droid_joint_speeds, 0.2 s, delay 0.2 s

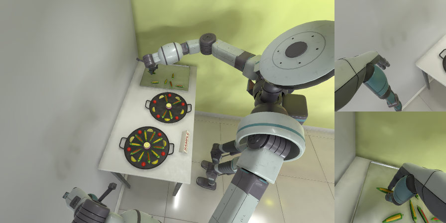R joints 98 37 -98 71 55 -96 136, 845 -387 937, 13 -3 -99, -10 -99 2, 4, tips 21 40 154, 24 74 155, 9 55 86. L joints 35 65 11 95 65 -84 0, 638 659 1151, 0 0 -100, -100 0 0, 119, tips 21 13 152, 30 -130 154, 6 -130 154. Torso joints 522. Base. Camera 333 611 1925, 19 -54 -82, -93 -37 3

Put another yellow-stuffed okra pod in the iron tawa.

[0.02, 0.26, -0.07, 0.64, -0.24, 0.15, -0.23, 1.00, 0.000, 0.000, 0.000, 0.000, 0.000, 0.000, 0.000, 0.000, 0.000, -0.01, 0.00, 0.01, 0.01, 0.00, 0.00, 0.01, 0.00, 0.000, 0.000, 0.000, 0.000, 0.000, 0.000, 0.000, 0.000, 0.000, 0.000, 0.000, 0.000, 0.00]
